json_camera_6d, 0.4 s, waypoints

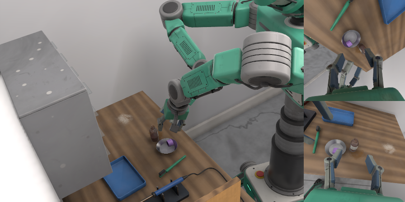R 62 57 1296, -62 77 14, -46 -50 73, 62. L 62 93 1196, -15 60 79, -98 -2 -17, 54. Camera 1695, -13 -78 -61
{"right": {"position": [0.062, 0.057, 1.296], "rotation": [-0.635, -0.390, -0.666, -0.462, -0.500, 0.733], "gripper": 0.062}, "left": {"position": [0.062, 0.093, 1.196], "rotation": [0.086, 0.801, -0.592, -0.985, -0.022, -0.174], "gripper": 0.054}}

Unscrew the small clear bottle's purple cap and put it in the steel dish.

{"right": {"position": [0.065, 0.037, 1.283], "rotation": [-0.714, -0.284, -0.640, -0.456, -0.504, 0.733], "gripper": 0.062}, "left": {"position": [0.068, 0.083, 1.186], "rotation": [0.067, 0.820, -0.568, -0.971, -0.076, -0.225], "gripper": 0.058}}
